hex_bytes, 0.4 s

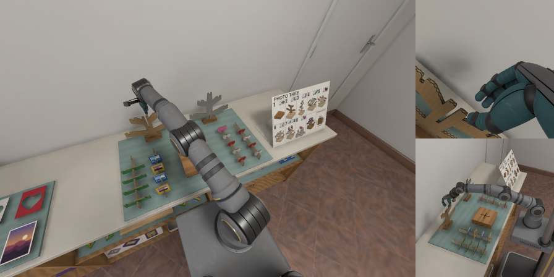R -323 524 612, -8 100 -3, -40 0 92, 17, tips 13 24 105, 18 54 105, 3 54 105. Base. Head -23 51. Camera 745, 0 78 63, 100 0 0

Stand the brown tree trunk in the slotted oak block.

7FD80381480F808804CA1800800800800800800800800800800800800800800
